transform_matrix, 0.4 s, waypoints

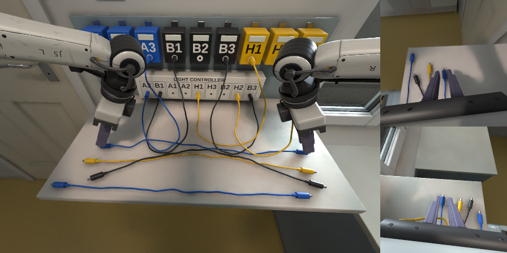R 444 -295 46, -4 -50 -87, -100 7 0, 23. L 430 269 46, -7 49 -87, 99 14 0, 23. Base. Camera 149 5 406, 69 4 -73, 6 -100 0
right matrix: -0.060 -0.998 -0.036 0.444 -0.864 0.070 -0.499 -0.295 0.500 0.001 -0.866 0.046; gripper: 0.023
left matrix: -0.124 0.990 -0.073 0.430 0.859 0.144 0.492 0.269 0.497 -0.001 -0.868 0.046; gripper: 0.023
base: 0.000 0.000 0.000

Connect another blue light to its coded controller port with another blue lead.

right matrix: -0.059 -0.998 -0.035 0.444 -0.864 0.069 -0.498 -0.295 0.499 0.001 -0.866 0.017
left matrix: -0.129 0.989 -0.076 0.432 0.858 0.150 0.491 0.268 0.497 -0.002 -0.868 0.017
